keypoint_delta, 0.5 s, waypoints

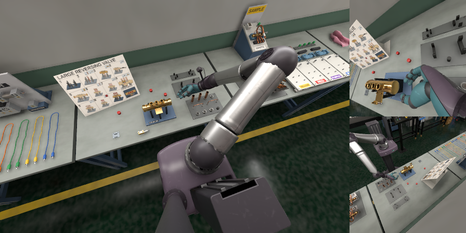R 38 688 506, -75 39 -53, -27 55 79, 30, tips 15 24 125, 24 69 126, 6 69 125, -10 40 66, -22 40 59. Base. Camera 823, 0 89 46, 100 0 0

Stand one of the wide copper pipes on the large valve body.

R492450515600602501584582505t500500500i500501500m500500500r499500500l500500500 B500500500
